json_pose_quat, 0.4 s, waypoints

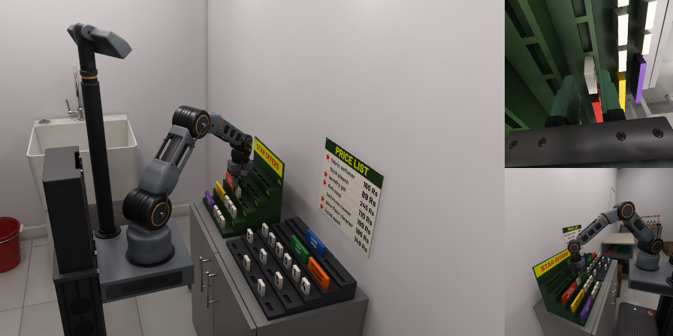R 480 302 167, 0 1 -100, -100 1 0, 25. Base. Camera -90 -1188 978, 35 84 -42, 93 -37 4
{"arm": {"position": [0.480, 0.302, 0.167], "rotation": [0.003, -0.702, 0.712, 0.004], "gripper": 0.025}, "base": [0.000, 0.000, 0.000]}

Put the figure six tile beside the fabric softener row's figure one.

{"arm": {"position": [0.494, 0.147, 0.167]}}
